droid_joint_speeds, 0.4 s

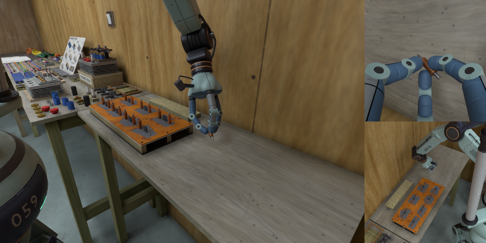R joints -38 45 94 -38 57 -36, 428 219 30, 10 -48 -87, -17 85 -49, 9, tips 0 -12 146, 11 6 147, -11 6 146. Torso joints 279. Base. Camera 343 -292 289, 2 91 -42, 100 -3 -2

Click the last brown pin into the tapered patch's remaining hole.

[0.15, -0.23, 0.11, 0.72, -0.52, -0.81, 0.96, 0.000, 0.000, 0.000, 0.000, 0.000, 0.000, 0.003, 0.000, 0.002, 0.000, 0.000, 0.000, 0.000]
